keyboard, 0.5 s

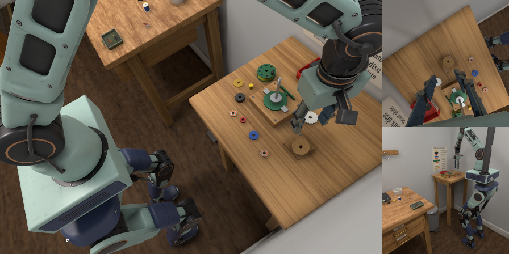R 184 553 274, 0 100 0, -96 0 -27, 56. Base. Camera 1479, -17 87 46, 98 19 0

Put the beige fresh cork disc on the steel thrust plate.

> a10 f26 s23 e17
